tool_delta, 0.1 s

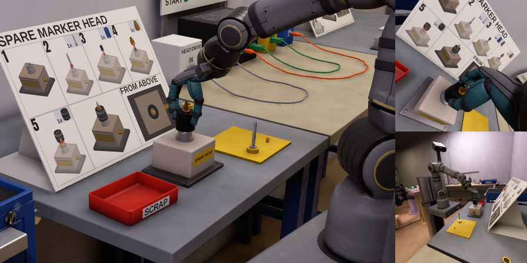R -1 423 1193, 0 100 0, -72 0 70, 31, tips 14 17 104, 20 61 106, 5 60 105. Base. Camera 536, 2 36 93, 100 -5 0

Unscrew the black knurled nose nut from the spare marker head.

R500501497500500442485t501516496i499491498m500493498 B500500500
